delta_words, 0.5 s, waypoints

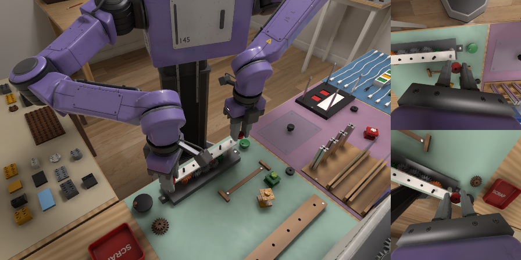R -62 491 322, 0 100 -1, -29 -1 -96, 25. L 125 490 475, 0 100 0, 93 0 38, 24. Base. Camera 1404, 0 71 71, 100 0 0

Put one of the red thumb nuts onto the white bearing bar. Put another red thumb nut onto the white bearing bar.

R left 4 down 3 away 26 ccw 29 close 25 L left 17 down 3 away 4 ccw 69 close 24 B500500500
